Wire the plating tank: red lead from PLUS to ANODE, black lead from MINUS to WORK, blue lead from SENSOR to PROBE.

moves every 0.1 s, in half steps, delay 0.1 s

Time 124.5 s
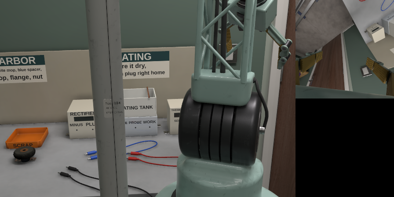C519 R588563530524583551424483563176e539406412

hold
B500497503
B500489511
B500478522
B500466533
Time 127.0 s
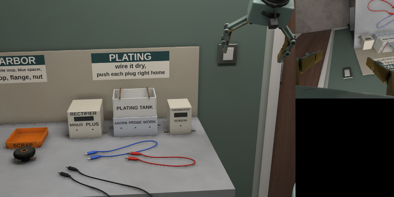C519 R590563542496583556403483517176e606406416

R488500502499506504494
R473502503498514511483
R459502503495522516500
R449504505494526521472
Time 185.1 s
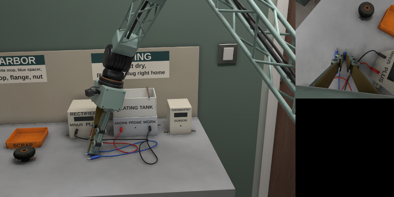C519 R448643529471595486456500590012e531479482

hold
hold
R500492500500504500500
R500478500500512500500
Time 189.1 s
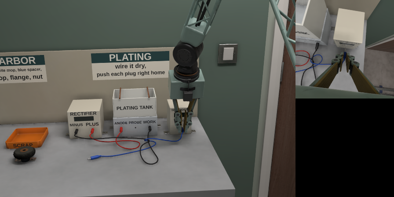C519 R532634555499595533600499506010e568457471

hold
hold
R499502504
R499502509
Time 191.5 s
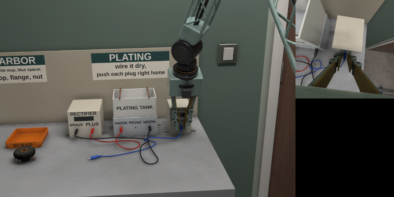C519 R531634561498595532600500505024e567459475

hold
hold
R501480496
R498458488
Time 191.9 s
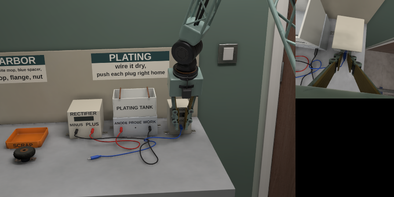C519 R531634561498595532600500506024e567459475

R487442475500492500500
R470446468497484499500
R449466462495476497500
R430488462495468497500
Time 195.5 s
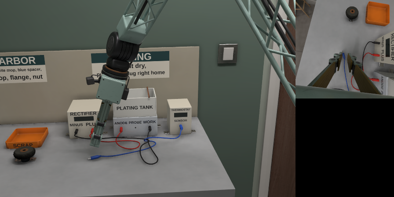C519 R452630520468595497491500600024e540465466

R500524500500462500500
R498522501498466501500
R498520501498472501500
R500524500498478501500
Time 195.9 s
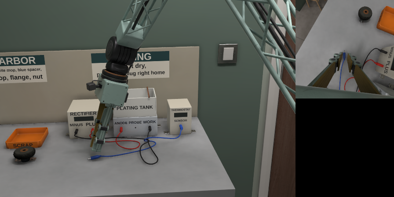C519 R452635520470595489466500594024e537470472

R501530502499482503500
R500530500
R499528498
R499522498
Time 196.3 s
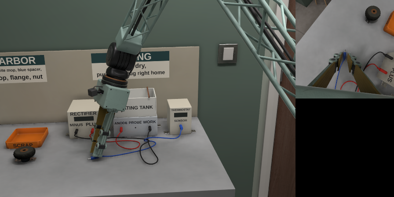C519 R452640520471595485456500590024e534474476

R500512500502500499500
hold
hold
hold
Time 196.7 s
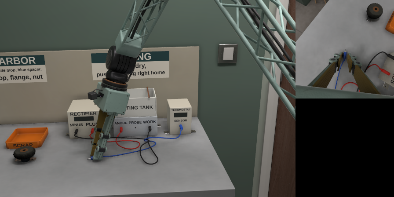C519 R452643520471595486456500590024e533475477

R501502502
R503502501500500500490
R503502503500500500490
R503502501500500500490
R500500500500500500487
hold
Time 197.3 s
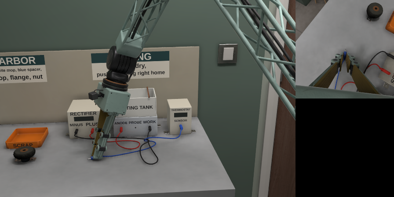C519 R453643520471595486456500590013e533475477

hold
R500498500500502500500
R500486500500508500500
R500470500500516500500
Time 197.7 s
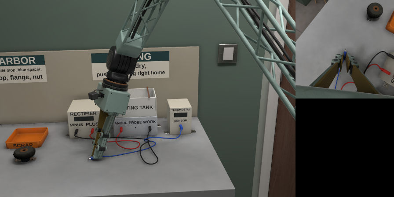C519 R453643520471595486456500590010e533475477

R500450500500526500500
R501440502500532500500
R505440503499536498500
R509450508499536498500
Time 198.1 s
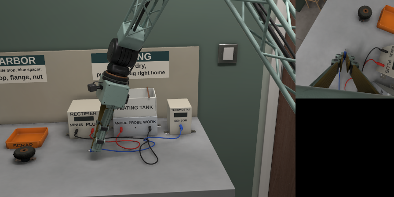C519 R452634520469595491472500596010e538469471

R515466512501538497500
R522480516501538497500
R525488517501538497500
R527492518501538497500
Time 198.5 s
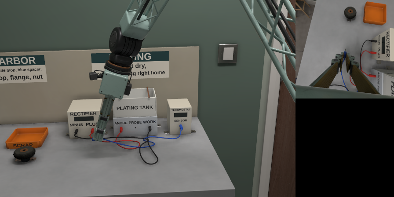C519 R455626523469595500499500600010e543463465

R527490518501538497500
R527492518501538497500
R525494519502538499500
R525494519502538499500
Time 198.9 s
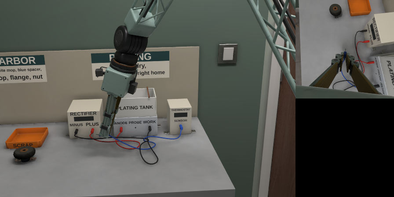C519 R461624526470595508526500597010e547460462

R527494518502538499500
R527494518500538500500
R527496518500540500500
R527500518500540500500
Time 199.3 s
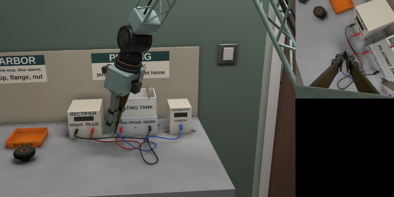C519 R466623530473595516551500586010e549458460

R527502518502538499500
R527506518499538498500
R527508518499538496500
R527510518499540496500
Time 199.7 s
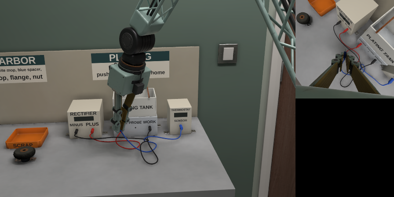C519 R472623534477595522573501569010e550458459

R525510519499540498500
R525510519499540498500
R527512518501538497500
R527512518501538497500
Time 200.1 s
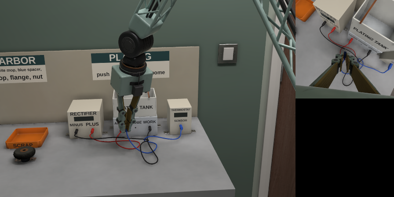C519 R478625538485595526589501546010e549459460

R527512518503538497500
R525512519503538497500
R522512522504534499500
R518516528504528499500
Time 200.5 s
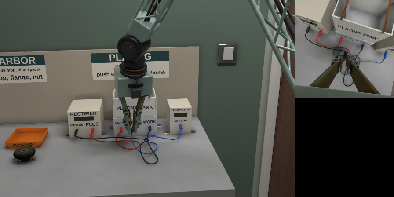C519 R483628541494595530598500520010e547460462

R512522534502518499500
R503526539
R500522536
R498516526
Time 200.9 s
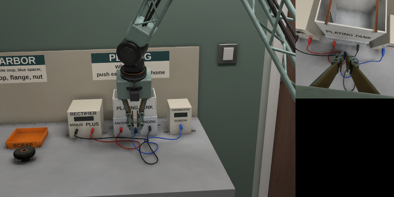C519 R486632548499595531600499506010e544464467

R499508515503502501500
hold
R501500502
hold
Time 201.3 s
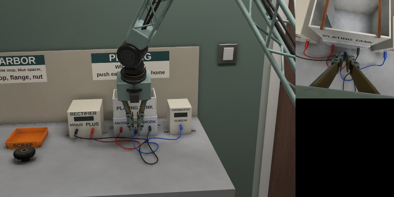C519 R486634552499595531600500505010e542466470

hold
hold
R499500504
R501500508
R499500511
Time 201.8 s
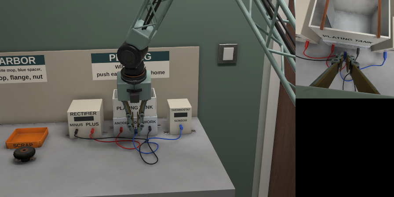C519 R486634552498595532600500505010e542466470

R499500511
R499500511
R499502511
R499500511
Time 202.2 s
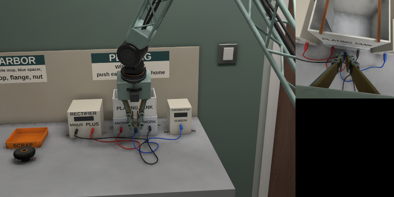C519 R486634555499595531600500506010e542467471

R499500511
R499500509
hold
hold
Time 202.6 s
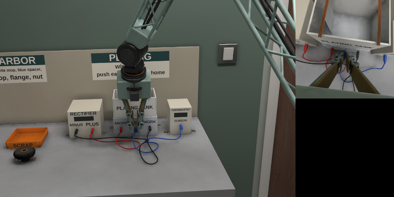C519 R486634556499595531600500505010e542467472

R499500504
hold
R500500513
R499500522
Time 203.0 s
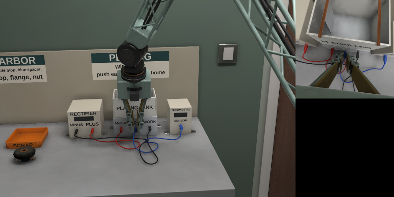C519 R486634556498595531600500506010e542467472

R499500528
R498500530
R498500526
R498500520507500502513
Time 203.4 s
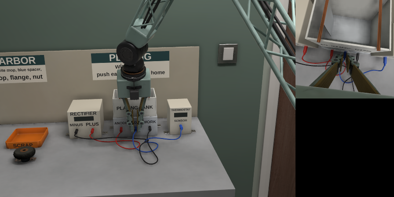C519 R485634558499596529600499506010e542468474

R499500509
R498500501
R500500500
hold
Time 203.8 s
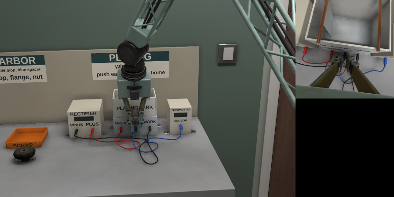C519 R485634559498595530600500505010e542468474

hold
hold
hold
hold
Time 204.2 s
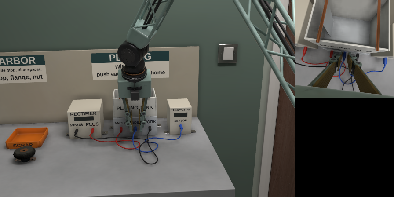C519 R486634559498595532600500505024e542468474

R500482494
R501464489
R501444483
R497438478502500499503
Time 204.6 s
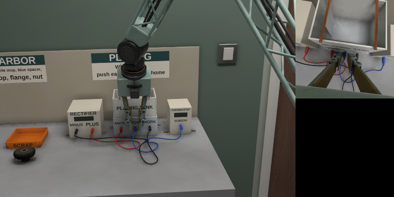C519 R485631558498595532600500506024e544466471

R492428469504500501500
R487422462506500500504
R483424461508500499500
R480428458510500499500
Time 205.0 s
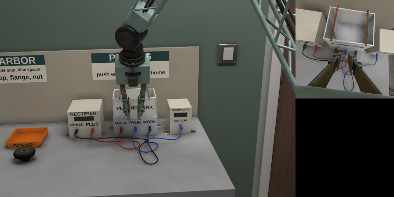C519 R484617552497594535600501506028e549459461

R482440464508500499500
R486452471506500500500
R492468482504500501503
R494480487502500499503
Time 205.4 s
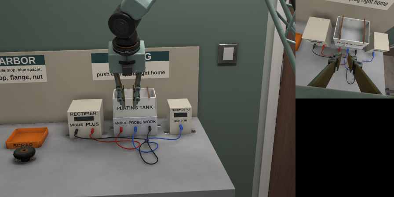C519 R480603544497591541600500506028e554453450

hold
R499498498500500500500
hold
hold
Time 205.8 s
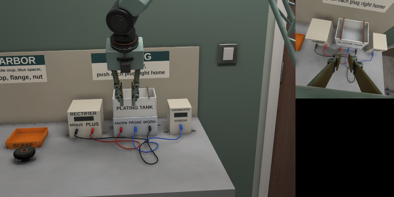C519 R480601543498591542600500506031e554452448

hold
hold
hold
hold
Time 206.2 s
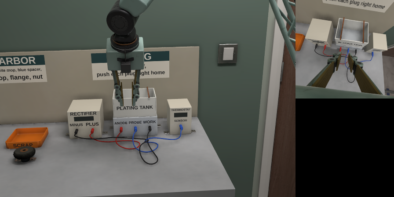C519 R480601543497591542600500506031e555452448

hold
hold
hold
hold
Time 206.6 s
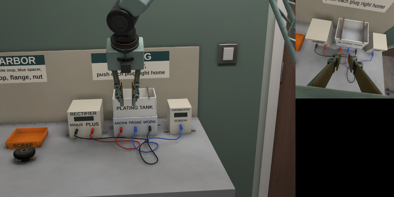C519 R480601543497591542600500506031e555452448

done
